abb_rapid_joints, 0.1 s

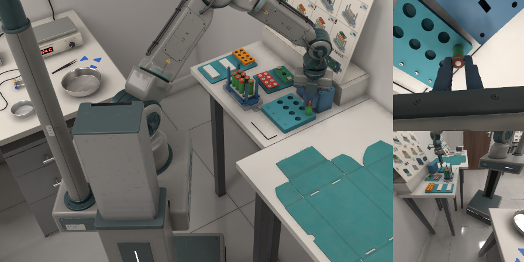R joints 38 51 -38 92 38 51 -76, 313 -501 870, 0 0 -100, -25 -97 0, 17. Torso joints 523. Base. Camera -835 -232 1899, 71 6 -70, 2 -100 -6
MoveAbsJ [38.0,50.7,-38.0,91.9,37.5,51.0,-75.6], vmax, fine, tool0;
g_MoveTo 17.0;
Set_torso [523.3];
Set_base [0.0,0.0,0.0];

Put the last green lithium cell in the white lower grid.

MoveAbsJ [37.1,48.6,-39.0,92.0,36.1,52.8,-74.6], vmax, fine, tool0;
g_MoveTo 0.0;
